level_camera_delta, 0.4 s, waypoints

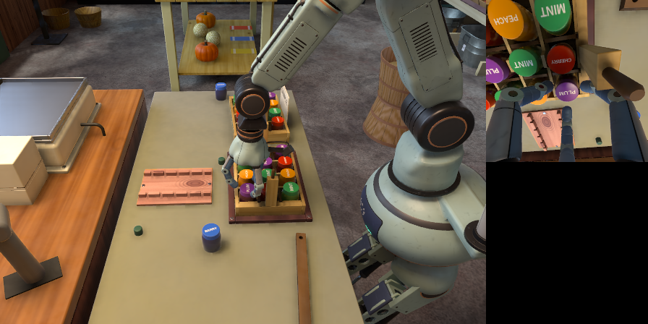R 20 635 704, -1 100 1, -58 0 -81, 49, tips 0 -32 146, 28 16 147, -28 16 147. Base. Camera 715, 1 63 78, 100 -1 0

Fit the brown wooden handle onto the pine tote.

R513418474500521500501t500500500i500499500m500499500 B500500500
